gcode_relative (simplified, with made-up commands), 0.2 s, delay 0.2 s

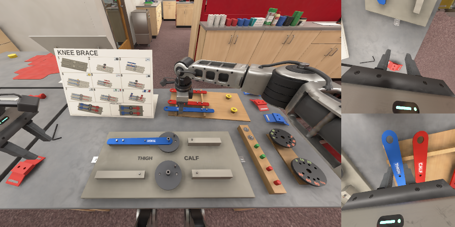R 523 -50 32, 0 0 -100, 100 -7 0, 28. L 261 350 151, -1 0 -100, -100 -1 1, 40. Base. Head 0 47. Camera 120 0 429, 68 0 -73, 0 -100 0

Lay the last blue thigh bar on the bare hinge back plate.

T1 G91 G1 X-12.4 Y5.8 Z29.6 A0.6 B-0.2 C7.6 S0.6
